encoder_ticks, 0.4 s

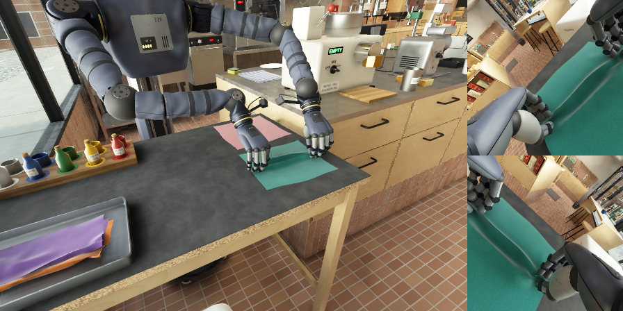R joints 53 -1 -84 73 13 -80 85, 551 95 16, 5 -1 -100, 99 -10 5, 6, tips 16 33 124, 21 53 126, 4 54 125, -13 49 122, -28 50 110. L joints 70 52 -102 80 72 -21 12, 609 282 15, 5 -1 -100, -89 46 -5, 7, tips 16 -36 123, 21 -57 124, 4 -59 125, -13 -54 122, -28 -56 109. Torso joints 789. Base. Camera 1002 -326 422, -70 50 -51, 61 79 -6
2656,2034,1087,2877,2197,1139,3016,6,16,33,124,21,53,126,4,54,125,-13,49,122,-28,50,110,2841,2635,888,2958,2863,1809,2184,7,16,-36,123,21,-57,124,4,-59,125,-13,-54,122,-28,-56,109,789,0,0,2048

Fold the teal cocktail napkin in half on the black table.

2655,2033,1086,2875,2197,1141,3016,3,15,33,124,21,50,125,4,51,125,-13,47,122,-28,49,110,2841,2635,888,2956,2866,1810,2182,10,15,-33,124,21,-58,125,4,-59,125,-13,-54,122,-28,-55,109,788,0,0,2048
